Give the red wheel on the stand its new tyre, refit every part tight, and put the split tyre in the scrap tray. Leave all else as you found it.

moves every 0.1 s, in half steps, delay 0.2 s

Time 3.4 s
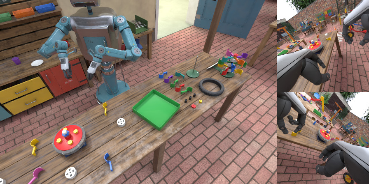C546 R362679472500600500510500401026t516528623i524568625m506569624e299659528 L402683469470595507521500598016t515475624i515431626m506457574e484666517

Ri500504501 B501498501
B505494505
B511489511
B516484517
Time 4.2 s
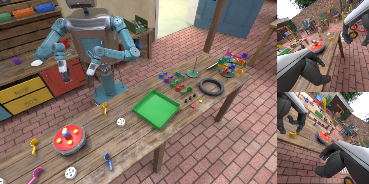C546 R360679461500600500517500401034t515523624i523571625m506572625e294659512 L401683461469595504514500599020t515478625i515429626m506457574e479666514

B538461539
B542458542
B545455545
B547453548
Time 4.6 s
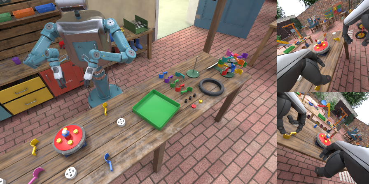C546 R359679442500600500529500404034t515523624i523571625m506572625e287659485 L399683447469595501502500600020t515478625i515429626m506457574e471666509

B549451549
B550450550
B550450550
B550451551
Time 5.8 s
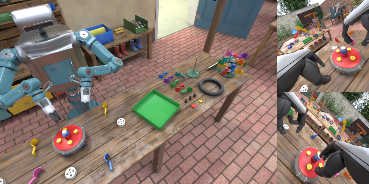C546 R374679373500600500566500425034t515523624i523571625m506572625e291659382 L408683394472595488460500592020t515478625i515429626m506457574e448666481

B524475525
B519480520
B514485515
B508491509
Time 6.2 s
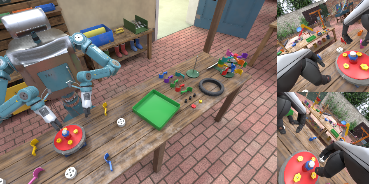C546 R380679362500600500572500430034t515523624i523571625m506572625e296659364 L413683385473595486453500588020t515478625i515429626m506457574e445666475

B503496504
hold
hold
hold
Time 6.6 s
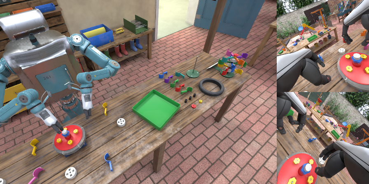C546 R381679360500600500573500432034t515523624i523571625m506572625e297659360 L413683384473595485452500588020t515478625i515429626m506457574e445666473

hold
R500504500e504514504 L500504500e494514498
R500518500e513546513 L500518500e482546493
R502536500e521576517 L500536498e473574488
R502542498e523584517 L500542498e471582486
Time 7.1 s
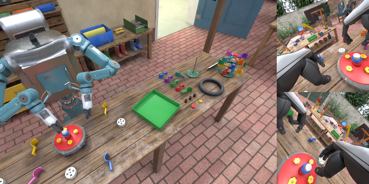C546 R381679360500600500573500431034t515523624i523571625m506572625e298663362 L413684384473595485452500588020t515478625i515429626m506457574e443670473

R500530500e523574517 L500532500e473572484
R498512502e521552519 Le473550488
Re513526515 L500500502
hold
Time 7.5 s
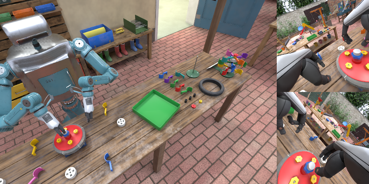C546 R381687359500600501573500431034t515523624i523571625m506572625e303678365 L414692383473595485452500588020t515478625i515429626m506457574e437685470

hold
hold
R501512510
R503524520500502500500
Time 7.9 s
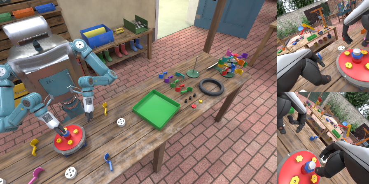C546 R381687359500600500573500431034t515523624i524571625m506572625e303679366 L414691383473595485452500588020t515478625i515429626m506457574e436685470

R505532518
R504530508500502500500
R500530502
R498526502t500502500i500497500m500498500
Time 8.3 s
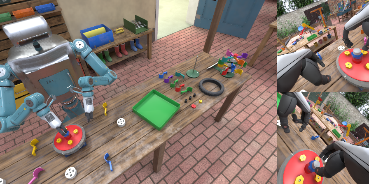C546 R382692362500600500572500431034t515523624i524571625m506572625e303682369 L414691384473595485452500588020t515478625i515429626m506457574e436685470

R500516500t500504500i500495500m500495500
R500508500i500495500
Rt500504500i500495500m500495500
Rt500503500i500495500m500495500
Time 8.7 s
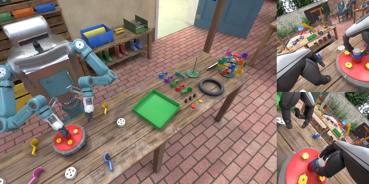C546 R382696363500600500572500430028t515525624i524568626m506568625e301684370 L414691383473595485452500588020t515478625i515429626m506457574e436685470

Rt500503500i500495500m500495500
Rt500503500i500499500m500495500
Rt501506499i500496499m500497499
R500500500t502519494i498489496m500492496
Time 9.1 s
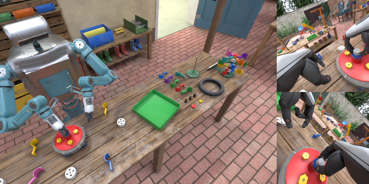C546 R382696363500600500572500430020t515528624i524564626m506563626e301684370 L414691383473595485452500588020t515478625i515429626m506457574e436685470

Rt502524491i498486495m500489494
hold
R500498500t503524492i498486496m499489496
R500490500
R500482500
R500474500t503525490i497485494m500488494
R500464500t503528488i497483493m500486493
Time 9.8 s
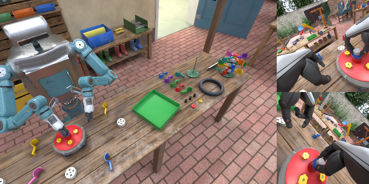C546 R382696363500600500572501431017t515531624i524562626m506562625e301684369 L414691383473595485452500588020t515478625i515429626m506457574e436685470

R500472500t503529488
R502474500
R500482500t504530487m499486493
hold
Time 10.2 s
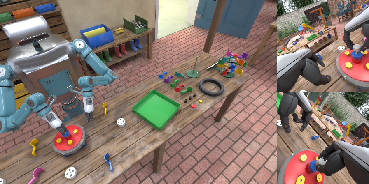C546 R382690363500600500572500431016t515531624i524562625m506561625e304681368 L414691383473595485452500588020t515478625i515429626m506457574e436685470

Rt504531486i496483493m500485493
Rt503531486i496482493
R500502498t503529487i497483493m500486493
R497510484500496500500t502525490i498485494m499488494
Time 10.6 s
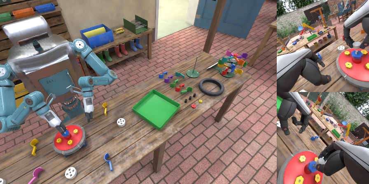C546 R382688363500600500572500430016t516531624i524562626m506561625e305680368 L414691383473595485452500588020t515478625i515429626m506457574e436685470

R492522465500490500500t501522492i498486495m499490495
R485534445500484500500t501519494i497488496m500491496
R482544429500480500500t501518494i497489496
R481550417500476500500t501517495i497490497m500492497
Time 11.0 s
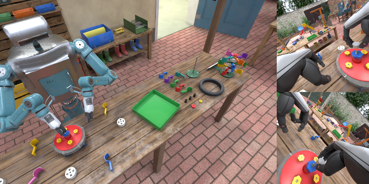C546 R381691358500600500575500434016t516531624i525562625m506562625e299681367 L414691383473595485452500588020t515478625i515429626m506457574e436685470

R481552413500474500500t501516495
R479552413500474498500m500493497
R479552413498476498500t500515495i498490497
R479552411498476500500
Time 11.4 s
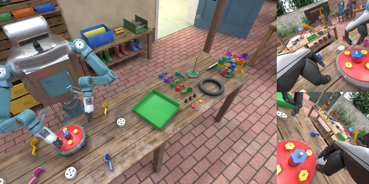C546 R377701340499600501586501448017t516530624i524562626m506562625e289680365 L414691383473595485452500588020t515478625i515429626m506457574e436685470

R479554411500474500500
R481552413500474500500t501515496i498491497
R483554421498476500500m500494497
R487558443498482500500
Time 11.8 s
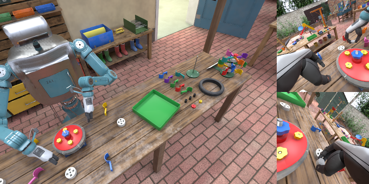C546 R372713322500600501594501465017t515530624i524562626m506562625e290677363 L414691384473595485452500588020t515478625i515429626m506457574e436685470

R490562467498490500500
R495554486
R498542496
R500530500
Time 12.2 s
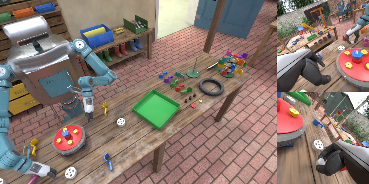C546 R370725311500600500597500476017t515530624i524562625m506562625e295677363 L414691383473595485452500588020t515478625i515429626m506457574e436685470

R500520500t501511497i498493498m500495498
R500510500t500504499i499498499m500498499
R500504500t500499500i500501500m500501500
R500502500t500499500i500501500m500501500
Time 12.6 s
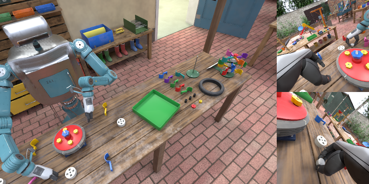C546 R370731311500600500597500476017t515530624i524562626m506562625e296678364 L414691383473595485452500588020t515478625i515429626m506457574e436685470

Rt500498500i500502500m500502500
Rt500498500i500503500m500503500
R500498500t500495500i500508500m500507500
R500482500t500490500i500513500m500510500
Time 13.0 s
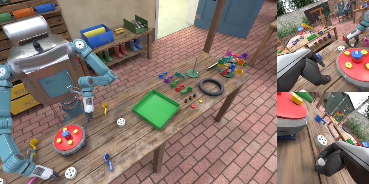C546 R370731311500600500597500476022t515527624i524564625m506564625e296678364 L414691384473595485452500588020t515478625i515429626m506457574e436685470

R500466502t500493500i500509500
R495456514504506498500t500497500i500504500
R488456529508514496500
R483454547510522493500i500499500
